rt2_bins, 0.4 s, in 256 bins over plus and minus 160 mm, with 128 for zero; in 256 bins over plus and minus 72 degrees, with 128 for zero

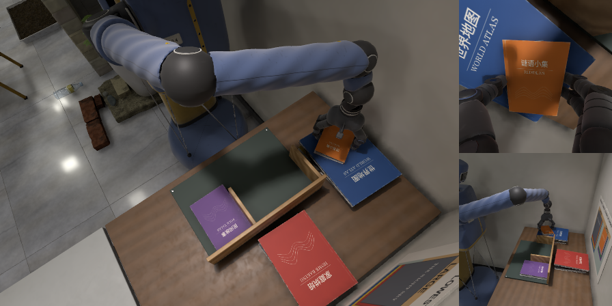R 750 240 75, 1 0 -100, -88 -47 0, 101, tips 0 -67 177, 15 57 178, -15 57 178. Base. Camera 996 -257 992, -41 16 -90, 54 83 -10

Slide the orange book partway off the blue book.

0 109 128 129 128 129 88 111 128 129 128 128 127 128 128 128 128 128 128 128
